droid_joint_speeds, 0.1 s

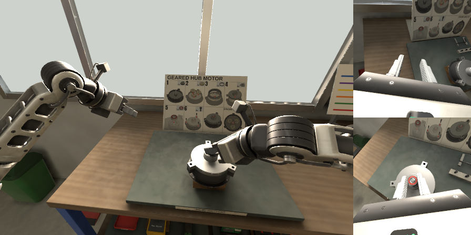R joints 84 51 -84 128 -125 58 48, 454 -69 150, 57 45 -68, 62 -78 0, 27. L joints 53 45 -27 112 -122 88 18, 536 218 215, 65 -28 -71, -39 -92 0, 44. Torso joints 405. Base. Camera 130 9 442, 86 8 -51, 10 -100 0

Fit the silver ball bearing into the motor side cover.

[-0.05, 0.00, -0.02, 0.00, -0.06, -0.02, 0.01, 0.85, 0.00, 0.00, 0.00, 0.00, 0.00, 0.00, 0.00, 0.60, 0.000, 0.000, 0.000, 0.00]
